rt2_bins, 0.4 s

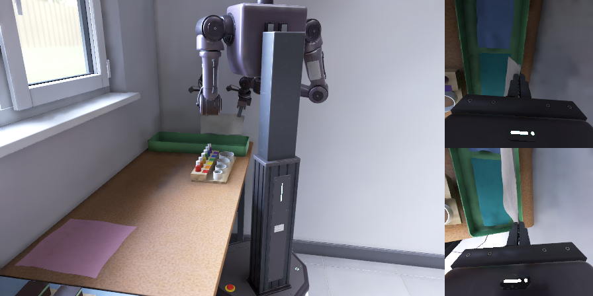R 399 -56 204, 39 1 -92, 81 -47 34, 2. L 493 107 203, 35 -8 -93, 81 -47 34, 2. Base. Camera -1192 664 606, 88 -34 -33, -36 -93 1

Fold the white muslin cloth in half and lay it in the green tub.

0 128 128 100 128 128 128 248 128 128 100 128 128 128 248 128 128 128
